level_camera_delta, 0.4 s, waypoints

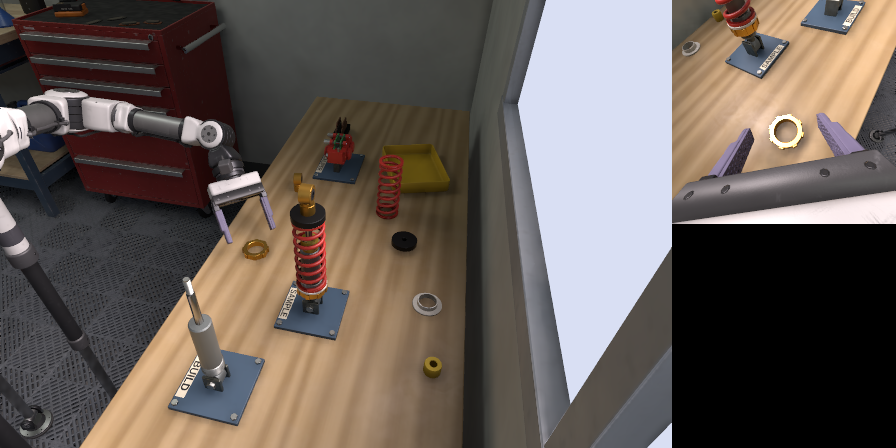R -190 624 740, 34 70 -62, -88 0 -48, 88. Base. Camera 678, 0 63 77, 100 0 0

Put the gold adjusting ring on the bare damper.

R509536488500500500490 B500500500
